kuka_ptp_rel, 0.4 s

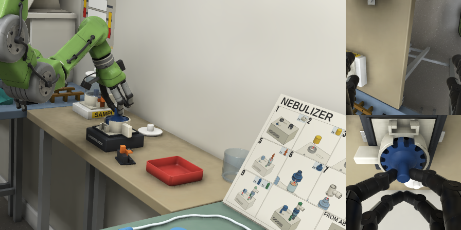R joints -25 -24 59 78 132 109 84, 511 -59 115, 45 -5 -89, 11 99 0, 11, tips 18 -13 146, 18 14 146, -18 5 146, -18 -5 146. L joints -10 -23 3 145 136 125 143, 362 146 122, 42 -8 -90, -90 5 -42, 126, tips 18 74 147, 18 -74 147, -18 -74 147, -18 74 147. Torso joints 800. Base. Camera -558 -1338 579, 68 68 -28, 72 -69 9

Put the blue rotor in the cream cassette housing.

R: PTP_REL {A1 -0.03, A2 -0.17, A3 -0.05, A4 0.20, A5 0.01, A6 -0.07, A7 0.07}
R: GRIP(0.0)
L: PTP_REL {A1 -0.05, A2 -0.10, A3 -0.04, A4 0.10, A5 0.03, A6 -0.10, A7 0.10}
